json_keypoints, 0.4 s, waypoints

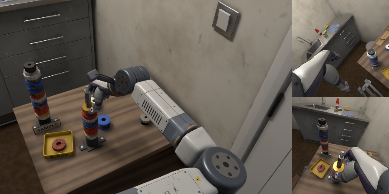R 553 -321 201, -6 45 -89, 99 13 0, 23, tips 15 21 124, 15 72 125, 6 45 63, -10 42 56, -22 41 51. L 625 -8 417, 0 0 -100, -100 0 0, 96, tips 15 12 123, 21 -106 124, 4 -106 125, -13 -107 122, -28 -104 102. Base. Camera -76 -297 828, 69 -23 -68, -25 -97 7
{"right": {"points": [559.8, -375.7, 307.7, 531.8, -324.0, 201.0, 574.0, -318.6, 201.0], "thumb": [14.9, 20.9, 124.2], "index": [14.9, 72.2, 125.4], "middle": [6.5, 44.7, 63.0], "ring": [-10.1, 42.1, 56.1], "little": [-21.8, 41.3, 50.8]}, "left": {"points": [625.2, -7.7, 537.3, 567.1, -7.8, 417.3, 683.1, -7.7, 417.3], "thumb": [15.1, 12.0, 123.1], "index": [21.1, -105.7, 124.2], "middle": [4.0, -106.2, 125.3], "ring": [-12.5, -106.9, 121.5], "little": [-28.1, -104.4, 102.2]}, "base": [0.0, 0.0, 0.000]}

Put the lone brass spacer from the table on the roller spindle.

{"right": {"points": [558.9, -375.1, 297.8, 538.5, -322.5, 191.0, 565.6, -319.0, 191.0], "thumb": [16.2, 38.4, 120.3], "index": [17.1, 54.2, 121.3], "middle": [6.5, 44.2, 63.6], "ring": [-10.2, 42.3, 55.8], "little": [-21.4, 41.3, 50.8]}, "left": {"points": [624.9, -7.7, 537.4, 566.9, -7.8, 417.5, 682.9, -7.7, 417.4]}, "base": [-0.2, -0.1, 0.000]}
